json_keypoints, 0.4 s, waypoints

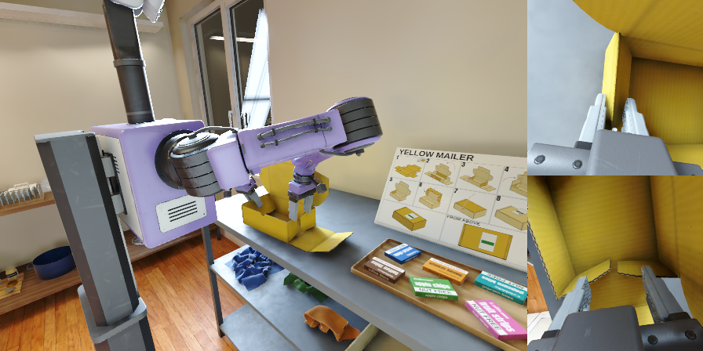R 476 -121 85, 1 15 -99, 100 0 1, 67. L 464 107 66, 43 -16 -89, -6 -99 14, 24. Base. Camera -154 -670 469, 63 73 -27, 74 -67 -8
{"right": {"points": [474.6, -139.6, 203.8, 432.3, -121.2, 84.8, 518.9, -121.0, 85.6]}, "left": {"points": [412.7, 125.4, 172.6, 462.9, 84.9, 69.1, 465.7, 128.3, 62.8]}, "base": [0.0, 0.0, 0.000]}

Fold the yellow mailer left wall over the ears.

{"right": {"points": [474.8, -139.7, 190.9, 432.3, -122.6, 71.8, 519.1, -122.4, 72.5]}, "left": {"points": [416.2, 117.3, 152.0, 466.8, 89.8, 44.7, 467.6, 130.7, 42.4]}}
